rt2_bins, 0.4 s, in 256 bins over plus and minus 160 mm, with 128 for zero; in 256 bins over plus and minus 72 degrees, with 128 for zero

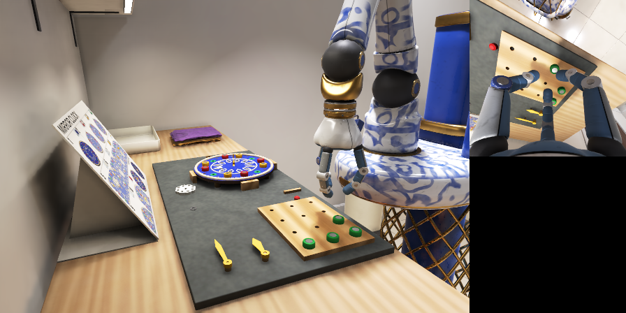R 357 158 918, 1 0 -100, 6 100 0, 32, tips 0 -24 146, 21 12 146, -21 12 147. Base. Camera 741 656 1176, -30 -91 -29, -94 33 -4

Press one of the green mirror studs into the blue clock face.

0 127 139 105 128 128 128 196 128 128 128 128 128 128 128 128 128 128 128 128
